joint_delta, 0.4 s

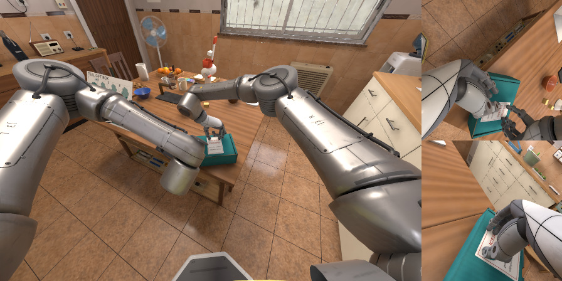R joints 95 20 -101 57 -94 99 -39, 672 -71 90, 1 -2 -100, 3 -100 2, 35, tips 14 25 134, 25 76 136, 7 76 135, -11 43 72. L joints 94 35 -96 132 -140 89 87, 522 31 157, 90 -41 -18, -2 -43 90, 16, tips 16 -35 134, 25 -67 135, 7 -67 135, -11 -44 71. Torso joints 652. Base. Head -5 44. Camera 136 -7 593, 71 -6 -70, -8 -100 0

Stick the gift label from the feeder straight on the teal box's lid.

R505498499501502508500508t499493501i500500499m500500501r500500500 L523685440565469380401499t500499500m500499500r500500500 B500500500
